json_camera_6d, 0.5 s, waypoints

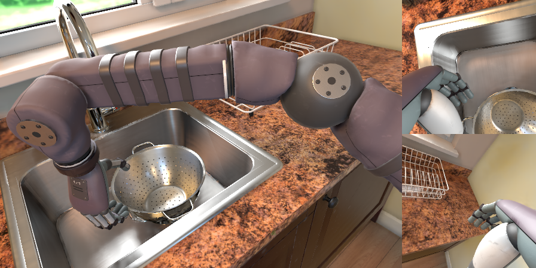R 553 -317 453, 9 81 59, 10 -59 80, 114, tips 15 -24 137, 21 109 141, 4 109 141, -13 110 136, -28 111 118. L -171 108 560, 32 15 94, 27 -96 6, 64, tips 15 -2 139, 21 -81 140, 4 -82 140, -12 -82 136, -27 -85 121. Camera 1484, -9 -80 -59
{"right": {"position": [0.553, -0.317, 0.453], "rotation": [-0.991, 0.012, 0.135, 0.102, -0.593, 0.799], "gripper": 0.114, "thumb": [0.015, -0.024, 0.137], "index": [0.021, 0.109, 0.141], "middle": [0.004, 0.109, 0.141], "ring": [-0.013, 0.110, 0.136], "little": [-0.028, 0.111, 0.118]}, "left": {"position": [-0.171, 0.108, 0.560], "rotation": [-0.909, -0.229, 0.348, 0.266, -0.962, 0.062], "gripper": 0.064, "thumb": [0.015, -0.002, 0.139], "index": [0.021, -0.081, 0.140], "middle": [0.004, -0.082, 0.140], "ring": [-0.012, -0.082, 0.136], "little": [-0.027, -0.085, 0.121]}}

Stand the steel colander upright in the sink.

{"right": {"position": [0.553, -0.317, 0.452], "rotation": [-0.991, 0.011, 0.135, 0.102, -0.594, 0.798], "gripper": 0.114, "thumb": [0.015, -0.024, 0.137], "index": [0.021, 0.109, 0.141], "middle": [0.004, 0.109, 0.141], "ring": [-0.013, 0.110, 0.136], "little": [-0.028, 0.111, 0.118]}, "left": {"position": [-0.166, 0.089, 0.536], "rotation": [-0.908, -0.229, 0.350, 0.265, -0.962, 0.058], "gripper": 0.065, "thumb": [0.015, -0.002, 0.139], "index": [0.021, -0.082, 0.140], "middle": [0.004, -0.082, 0.140], "ring": [-0.012, -0.082, 0.136], "little": [-0.027, -0.086, 0.121]}}
